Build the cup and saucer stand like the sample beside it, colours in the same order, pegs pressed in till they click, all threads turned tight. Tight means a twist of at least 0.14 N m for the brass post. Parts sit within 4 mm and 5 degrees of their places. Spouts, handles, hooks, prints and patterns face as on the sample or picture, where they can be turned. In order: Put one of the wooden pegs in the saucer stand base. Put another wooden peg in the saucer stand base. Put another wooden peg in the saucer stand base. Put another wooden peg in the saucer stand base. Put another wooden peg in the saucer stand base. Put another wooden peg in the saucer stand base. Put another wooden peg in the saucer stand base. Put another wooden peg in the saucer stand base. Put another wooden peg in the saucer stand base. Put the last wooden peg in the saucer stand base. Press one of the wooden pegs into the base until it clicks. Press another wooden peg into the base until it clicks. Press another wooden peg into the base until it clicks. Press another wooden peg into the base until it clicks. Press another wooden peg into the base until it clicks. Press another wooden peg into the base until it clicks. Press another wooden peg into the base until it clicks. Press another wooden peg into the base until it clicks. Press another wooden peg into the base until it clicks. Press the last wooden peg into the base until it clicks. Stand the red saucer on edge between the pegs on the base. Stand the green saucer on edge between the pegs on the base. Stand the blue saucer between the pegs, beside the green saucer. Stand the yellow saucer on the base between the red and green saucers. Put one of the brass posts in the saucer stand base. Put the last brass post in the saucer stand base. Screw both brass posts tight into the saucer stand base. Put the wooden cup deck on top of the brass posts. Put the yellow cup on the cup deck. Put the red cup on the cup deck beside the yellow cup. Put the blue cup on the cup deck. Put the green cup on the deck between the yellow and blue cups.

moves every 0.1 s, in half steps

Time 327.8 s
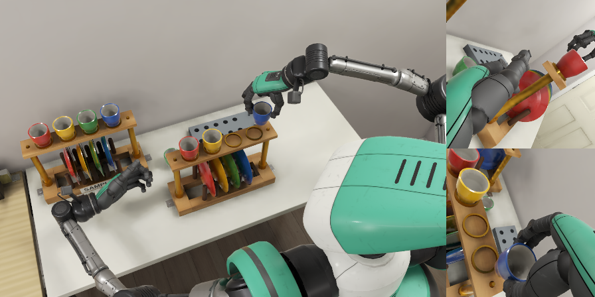C553 R528710435500600501407500537044t515517624i524576625m506576625r490542556l478542551e634683425 L455744396599500484484500401000t564405580i523420605m505416611r487422606l468431591e458740317

R471512462
R486522479499500502500
R496518492
hold
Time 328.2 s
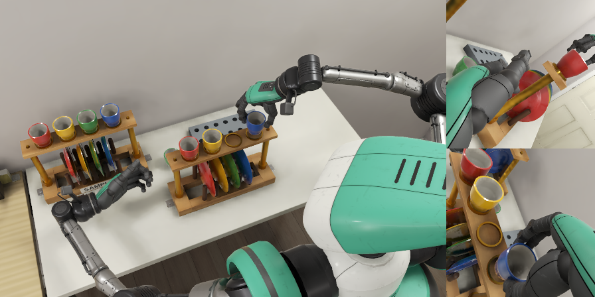C553 R525714431500600500407500537044t515517624i524576625m506576625r490542556l478542551e631683425 L455744396599500484484500401000t564405580i523420605m505416611r487422606l468431591e458740317

R500500500
hold
hold
R501506498500500497500
R500512497499500494500
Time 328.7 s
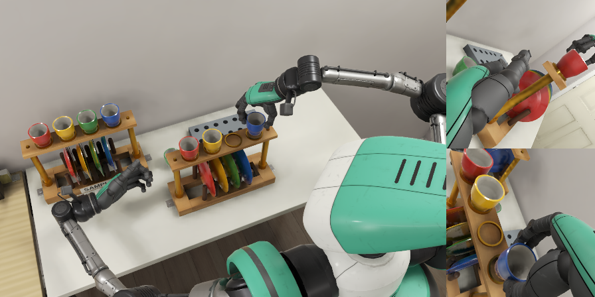C553 R525715431501600500407501537044t515517624i524576625m506576625r490542556l478542551e631684425 L455744396599500484484500401000t564405580i523420605m505416611r487422606l468431591e458740317

R498514499
R500512500
R501510498
R501508498
